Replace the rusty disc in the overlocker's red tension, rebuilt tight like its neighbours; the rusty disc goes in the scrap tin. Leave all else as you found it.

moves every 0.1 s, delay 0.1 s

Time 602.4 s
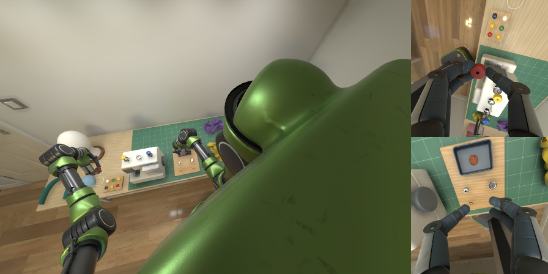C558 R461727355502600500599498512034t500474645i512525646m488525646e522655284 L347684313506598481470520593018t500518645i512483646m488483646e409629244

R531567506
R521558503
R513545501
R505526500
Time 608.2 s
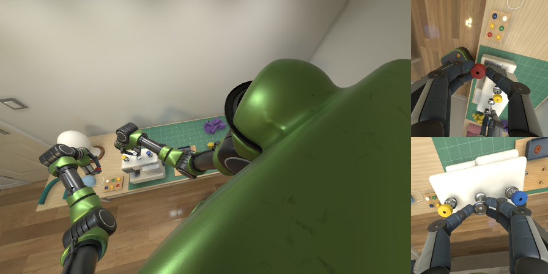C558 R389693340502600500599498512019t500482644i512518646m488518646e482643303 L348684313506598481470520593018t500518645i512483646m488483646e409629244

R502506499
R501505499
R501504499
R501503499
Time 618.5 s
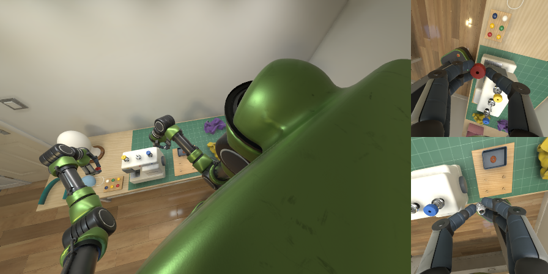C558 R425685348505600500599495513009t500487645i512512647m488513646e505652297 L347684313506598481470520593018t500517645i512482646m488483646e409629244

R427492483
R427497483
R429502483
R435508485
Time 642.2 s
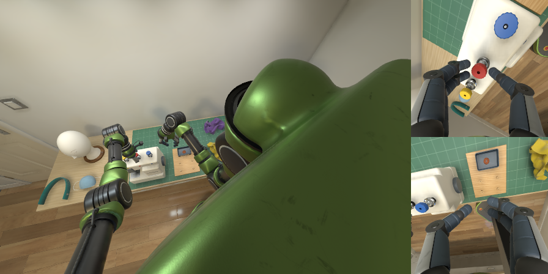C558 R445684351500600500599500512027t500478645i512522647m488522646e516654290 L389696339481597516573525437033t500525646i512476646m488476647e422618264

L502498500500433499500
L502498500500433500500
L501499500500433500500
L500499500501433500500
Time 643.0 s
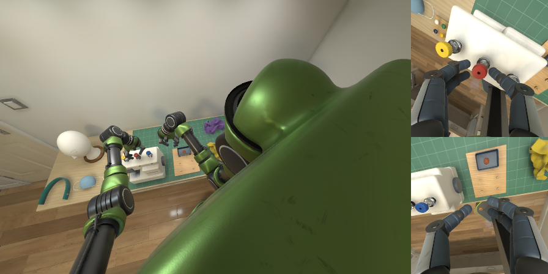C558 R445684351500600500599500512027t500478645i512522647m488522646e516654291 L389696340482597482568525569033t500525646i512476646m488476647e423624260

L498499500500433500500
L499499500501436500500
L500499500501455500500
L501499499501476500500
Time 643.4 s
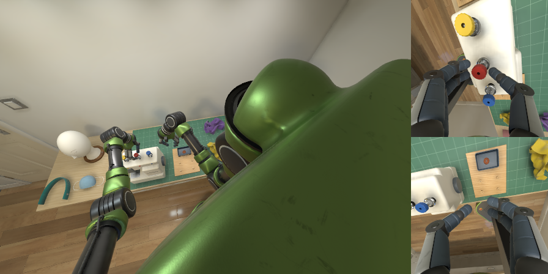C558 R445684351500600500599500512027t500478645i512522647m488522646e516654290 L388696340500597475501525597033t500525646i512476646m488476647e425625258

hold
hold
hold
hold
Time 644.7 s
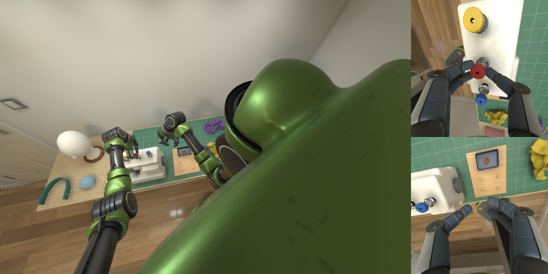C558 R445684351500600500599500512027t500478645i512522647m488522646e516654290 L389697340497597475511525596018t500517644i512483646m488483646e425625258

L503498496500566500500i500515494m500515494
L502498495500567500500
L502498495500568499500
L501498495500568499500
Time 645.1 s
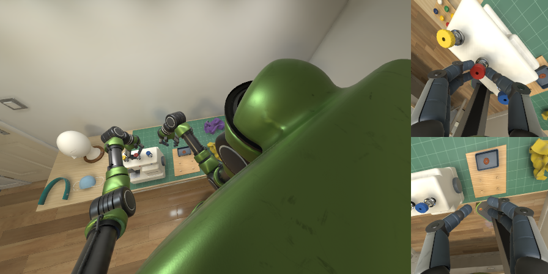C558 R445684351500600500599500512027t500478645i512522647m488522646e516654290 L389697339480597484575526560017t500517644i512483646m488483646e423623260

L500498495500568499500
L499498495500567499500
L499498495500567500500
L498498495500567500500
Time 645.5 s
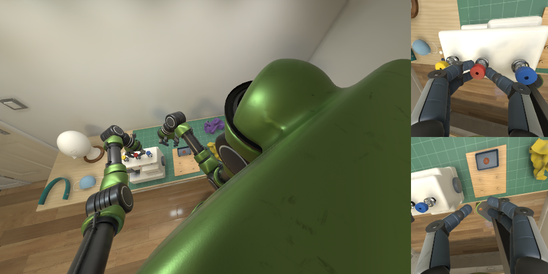C558 R445684351500600500599500512027t500478645i512522647m488522646e515654291 L389697339475597503596525488017t500517644i512483645m488483646e422620263

L497498495499568500500
L497497496499568500500
L496497496499568500500
L496498497500567501500
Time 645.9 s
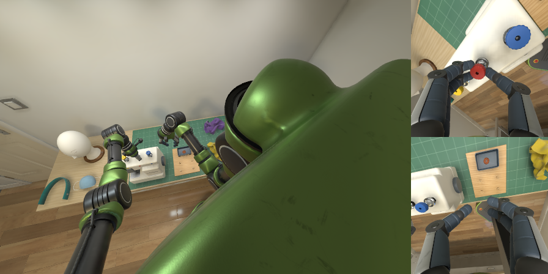C558 R445684352500600500599500512027t500478645i512522647m488522646e515654291 L389697339485597520558524423017t500517644i512483645m488483646e422617265

L496498498500567501500
L496498499500568501500
L496497499500568501500
L496497500500568501500
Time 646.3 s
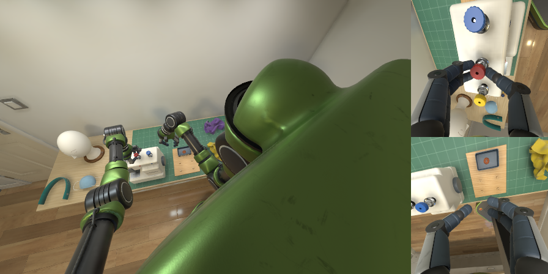C558 R445684352500600500599500512027t500478645i512522647m488522646e516654291 L388697339504597524486525404017t500517644i512483645m488483646e423618265

L497498501500568501500
L497498502500568502500
L498498502500568502500
L499497502501568501500
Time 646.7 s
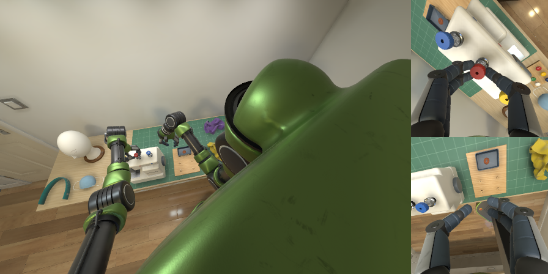C558 R445684352500600500599500512027t500478645i512522647m488522646e516654291 L388697339520597514421524443017t500517644i512483645m488483646e425621263

L499498502501567501500
L500498502501567501500
L501498502501568501500
L502498502501568501500
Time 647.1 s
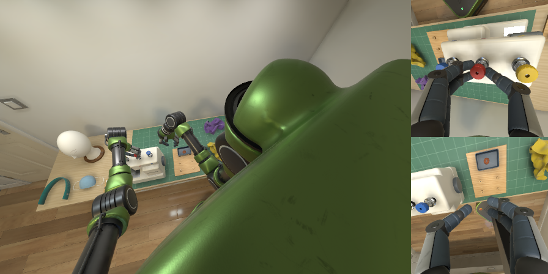C558 R445684351500600500599500512027t500478645i512522647m488522646e516654290 L388697339523597492407525527017t500517644i512483645m488483646e426624260

L502498502501564501500
L501498501501545501500
hold
L500498499501508500500
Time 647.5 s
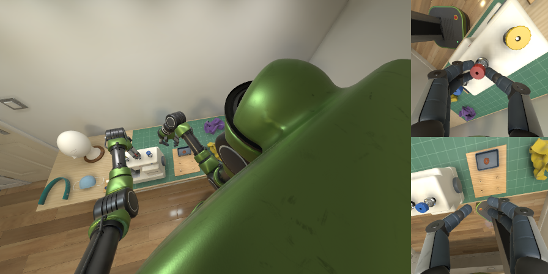C558 R445684351500600500599500512027t500478645i512522647m488522646e516654290 L388697340516597483430524567017t500517644i512483646m488483646e426625259

hold
hold
Lt500480492i500516494m500516494
L501497499500499499500t500490496i500508497m500508497
Lt500501500i500501500m500501500
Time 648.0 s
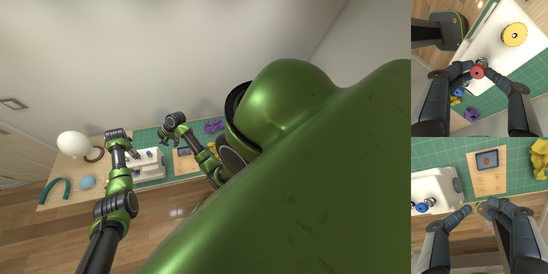C558 R445684351500600500599500512027t500478645i512522647m488522646e516654291 L388697340517597483431524568018t500517644i512482646m488482646e426626259

L501497499501499498500t500502500i500499500m500499500
L501497498501498499500t500503500i500498500m500498500
L500497498500487499500t500503500i500497500m500497500
L500498497499466500500i500497500m500497500
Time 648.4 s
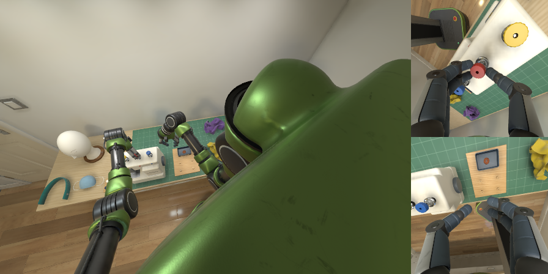C558 R445684351500600500599500512027t500478645i512522647m488522646e516654291 L388696340519597484428524565024t500520644i512480646m488480646e426626259

L500499496499447500500
L499500496499437500500t500503500i500498500m500498500
L499500495500434500500m500498500
L499499495500433500500i500499500
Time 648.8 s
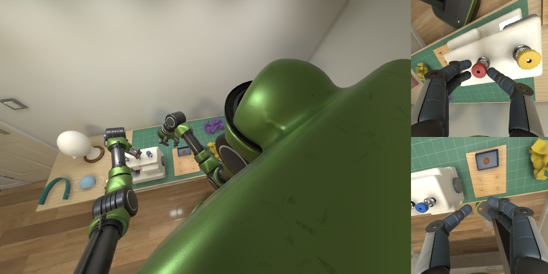C558 R445684351500600500599500512027t500478645i512522647m488522646e516654290 L388696339525597499403525506029t500523645i512477646m488477646e425624260

L500499495499433500500t500502501i500499500
L500498496499433500500m500499500
L501499496499433500500i500499500
L502499496499433500500
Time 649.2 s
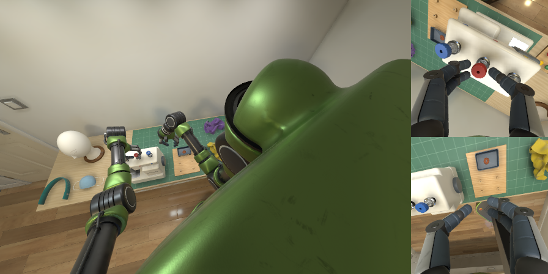C558 R445684351500600500599500512027t500478645i512522647m488522646e516654291 L388696339517597519435525428032t500525645i512476646m488476646e425621263

L502499496499432500500
L502498497499433500500
L503498497499433499500
L503498497499433499500
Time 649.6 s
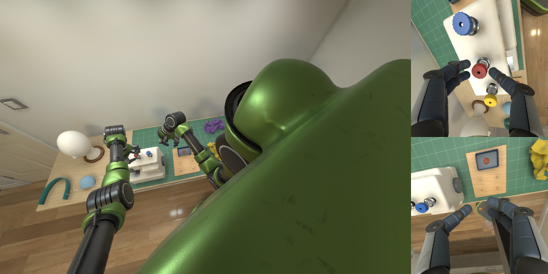C558 R445684351500600500599500512027t500478645i512522647m488522646e516654290 L389696339501597525497525403033t500525645i512476646m488476646e423618265

L503499497499433499500
L503499498499433499500
L502499499499433499500
L502499499499432499500
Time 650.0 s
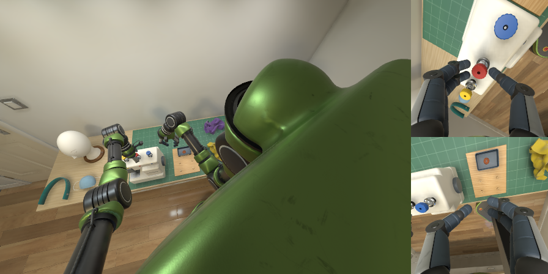C558 R445684351500600500599500512027t500478645i512522647m488522646e516654290 L389696339484597518567524430033t500525645i512476646m488476646e422617265

L502498499499432499500
L502498500500433499500
L501499500500433499500
L501499500500433499500
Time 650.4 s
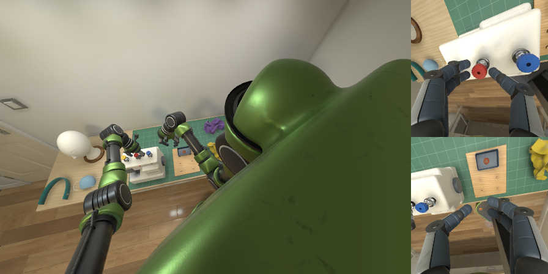C558 R445684351500600500599500512027t500478645i512522647m488522646e516654290 L389696340476597500597524499033t500525645i512476646m488476646e422620263

L500499500500433499500
L500499500500433499500
L499499500500433500500
L499499500499433500500
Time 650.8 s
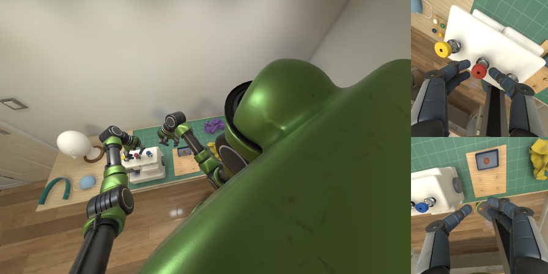C558 R445684351500600500599500512027t500478645i512522647m488522646e516654291 L389696340483597483568524569033t500525645i512476646m488476646e423623260

L499499500500433500500
L499499500500433500500
L499499500501445500500
L500499500501466500500
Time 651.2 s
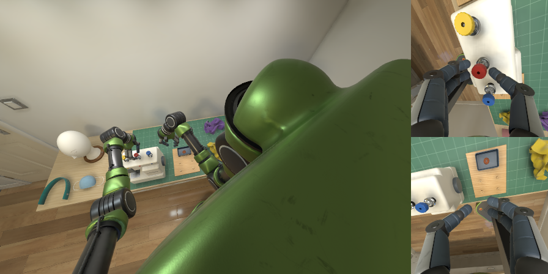C558 R445684351500600500599500512027t500478645i512522647m488522646e516654291 L388696340502597476496524597033t500525645i512476646m488476646e424625258

hold
hold
hold
hold
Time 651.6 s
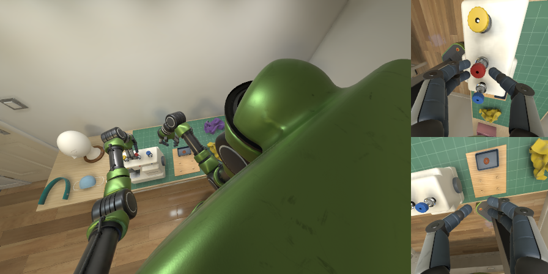C558 R445684351500600500599500512027t500478645i512522647m488522646e516654291 L388696340503597476489524596033t500525645i512476646m488476646e425626258

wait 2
L501500498t500495500i500504500m500504500
L501501497499501500500
Lt500495500i500504500m500504500
Lt500495500i500504500m500504500
L500499498500501500500t500499500i500504500m500504500
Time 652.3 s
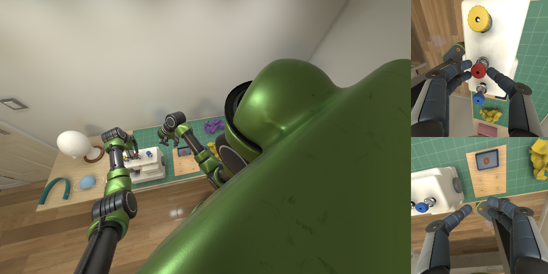C558 R445684351500600500599500512027t500478645i512522647m488522646e516654291 L388697340503597476490525596024t500521646i512480646m488480646e425625259

L501499498500505500500i500504500m500504500
L501499498500523500500t500494498i500503499m500502499
L502499497500543500500t500485494i500509497m500508497
L503499497501559500500t500477490i500515494m500514494
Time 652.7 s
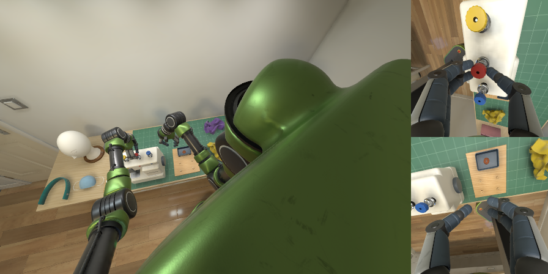C558 R445684351500600500599500512027t500478645i512522647m488522646e516654291 L389696340497597475511525596020t500520645i512482646m488483646e424625259

L503499496501565499500t500476489i500516493m500515494
L503499496501567499500i500516494
L502499495501567499500
L501498495501568499500m500515494
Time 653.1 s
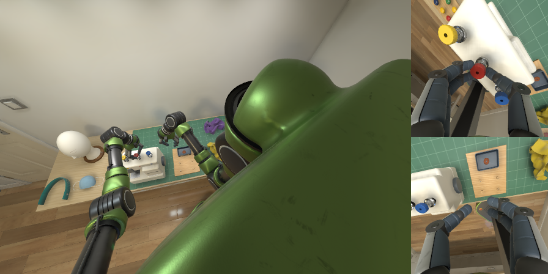C558 R445684351500600500599500512027t500478645i512522647m488522646e516654290 L389697339483597482569525568018t500517644i512482646m488484646e423623260

L501498494500567499500
L500499494500567500500
L499499495500567500500
L498499495500567500500
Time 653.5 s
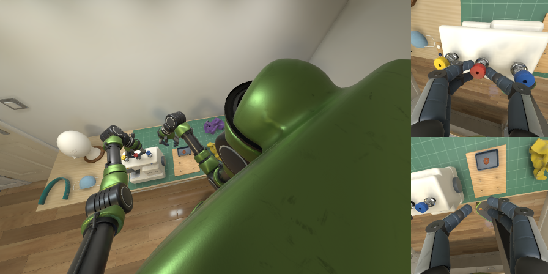C558 R445684351500600500599500512027t500478645i512522647m488522646e516654290 L389697339476597503596524488018t500517644i512483646m488484646e422620263

L498498495500567500500
L497498495500567500500
L497499496500567500500
L497499497500567501500
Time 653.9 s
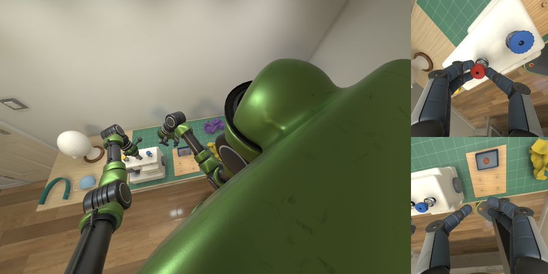C558 R445684352500600500599500512027t500478645i512522647m488522646e516654291 L389697339486597520559524423017t500518644i512483646m488484646e422617265

L497498497500568501500
L496498498500568501500
L496498499500568501500
L497498500500567501500
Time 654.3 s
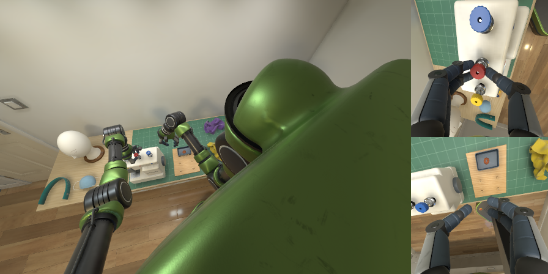C558 R445684352500600500599500512027t500478645i512522647m488522646e516654291 L388697338505597524486524404018t500517644i512483646m488484646e423617265

L497498500501567501500t500479491i500517493
L498499501501567501500
L498499501501568501500
L499498502501568501500
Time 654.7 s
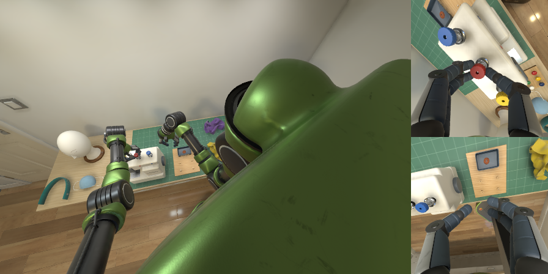C558 R445684351500600500599500512027t500478645i512522647m488522646e516654291 L388697339520597515428525435018t500518644i512483646m488484646e424620263

L500498502501568501500
L501498502502567501500
L501499502502567500500
L502499501502567500500
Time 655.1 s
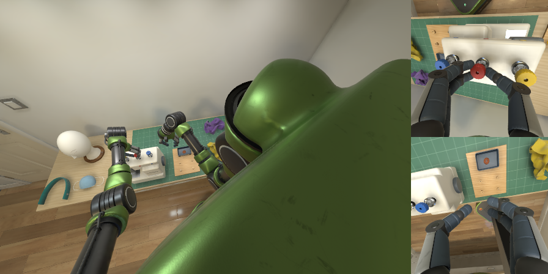C558 R445684351500600500599500512027t500478645i512522647m488522646e516654290 L388697339525597497403525507018t500518644i512483646m488484646e426623261

L502498501502564500500
L502498500502545501500
L501499499501524500500
L501499499501508500500
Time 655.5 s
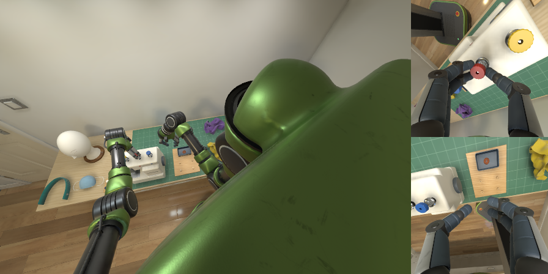C558 R445684351500600500599500512027t500478645i512522647m488522646e516654290 L388697339517597483430525567017t500517644i512483646m488484646e426625259

hold
hold
hold
hold
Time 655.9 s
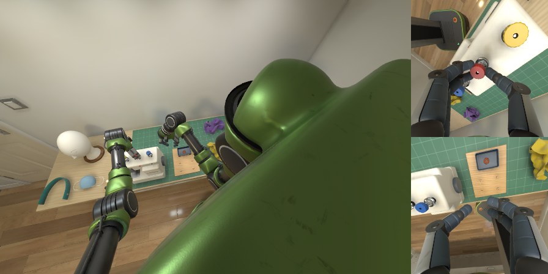C558 R445684351500600500599500512027t500478645i512522647m488522646e516654291 L388697340517597483431524568017t500517644i512483646m488483646e426625259

L501498498
L502498498
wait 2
Lt500484494i500513495m500512496
L502498499500499500500t500495499i500505499m500504499
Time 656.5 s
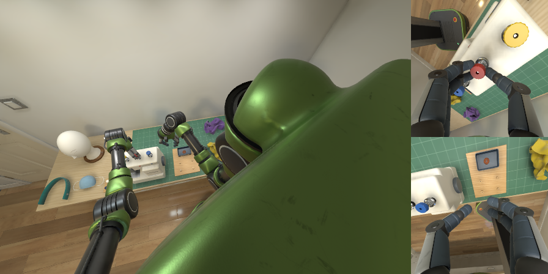C558 R445684351500600500599500512027t500478645i512522647m488522646e516654290 L388697340517597483431524568018t500518644i512483646m488484646e426626258

Lt500501500i500499500m500499500
L501498499500495500500t500502500i500498500m500498500
L500499498500477499500t500502500i500497500m500497500
L500499497500456499500t500503500i500496500m500496500
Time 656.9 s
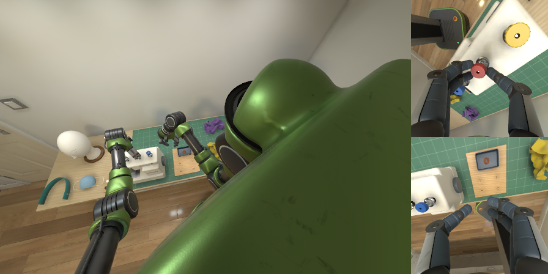C558 R445684351500600500599500512027t500478645i512522647m488522646e516654291 L388697340520597486421525557024t500521645i512480646m488481646e426625259

L499499496499441500500t500502499
L499499495499435500500t500502499
L499499495499433501500
L500499495500432501500
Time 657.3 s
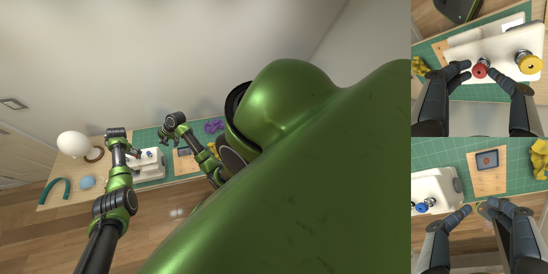C558 R445684351500600500599500512027t500478645i512522647m488522646e516654290 L388697339525597503404525487029t500523644i512477646m488478646e426623261

L500498496499433501500m500499500
L501498496499433500500t500500501i500499500
L501499496499433500500t500501501m500498500
L502499496499433500500
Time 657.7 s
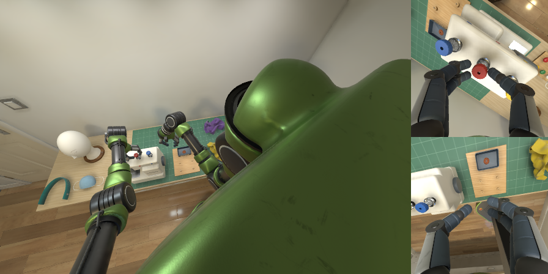C558 R445684351500600500599500512027t500478645i512522647m488522646e516654291 L388697339515597520443525422030t500524645i512476646m488477646e424620264

L502499496499433500500t500501500i500499500
L502498497499433500500t500501500
L503498497499433500500
L503499497499433500500
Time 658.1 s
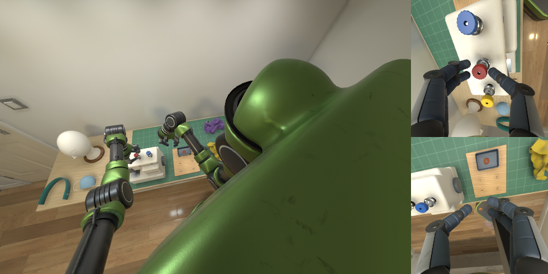C558 R445684351500600500599500512027t500478645i512522647m488522646e516654290 L389697339499597524506524403032t500525645i512476647m488476646e423617265

L503498498500433500500m500499500
L502498498500433500500
L502499499500433500500
L502499500500433499500
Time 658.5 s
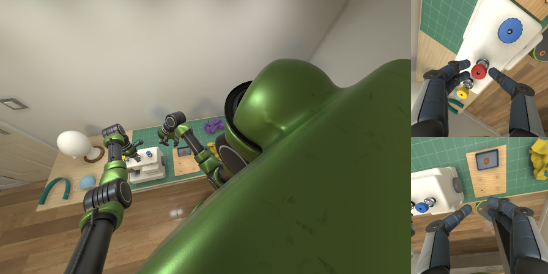C558 R445684351500600500599500512027t500478645i512522647m488522646e516654290 L389696339481597516573525437033t500525645i512476647m488476646e422617265

L502499500500433499500
L502499500500432499500
L501499500500432499500
L501499500500433499500
